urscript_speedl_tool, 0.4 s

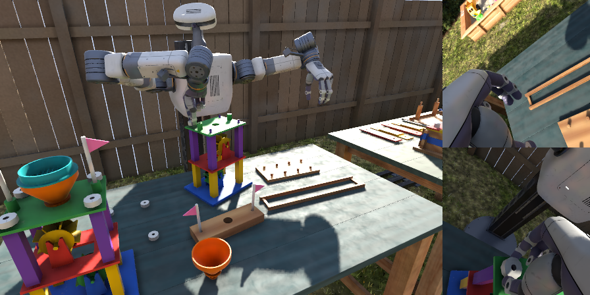R -110 256 834, 0 100 0, -31 0 95, 13, tips 14 26 124, 15 64 125, 6 44 72, -10 40 64, -21 39 58. L 358 227 980, 0 100 0, -39 0 92, 60, tips 15 -9 124, 24 -84 125, 6 -84 125, -10 -40 66, -22 -40 59. Base. Camera 529, -1 40 92, 100 4 0

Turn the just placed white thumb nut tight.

speedl(in_tool([0.000, 0.000, 0.000, 0.02, 0.01, 2.11]), a=5) # right
rq_move(255) # right
set_thumb([0.000, 0.000, 0.000]) # right
set_index([0.000, 0.000, 0.000]) # right
set_middle([0.000, 0.001, -0.010]) # right
set_ring([0.000, 0.000, -0.010]) # right
set_little([-0.001, 0.000, -0.008]) # right
speedl(in_tool([0.000, 0.000, 0.000, 0.00, 0.00, 0.00]), a=5) # left
rq_move(96) # left
set_thumb([0.000, 0.000, 0.000]) # left
set_index([0.000, 0.000, 0.000]) # left
set_middle([0.000, 0.000, 0.000]) # left
set_ring([0.000, 0.000, 0.000]) # left
set_little([0.000, 0.000, 0.000]) # left
set_base([0.000, 0.000, 0.000])
